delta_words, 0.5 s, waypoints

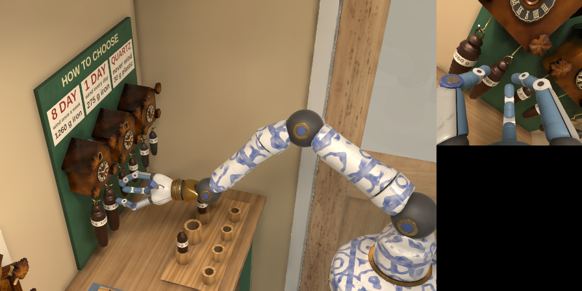R -270 934 1094, -97 13 19, 16 -20 97, 32, tips 0 -45 146, 12 6 147, -12 7 147. Base. Camera 1161, 0 58 81, 100 0 0

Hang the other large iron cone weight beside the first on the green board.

R right 79 up 30 near 17 tipaway 0t500499500i500500500m500500500 B500500500
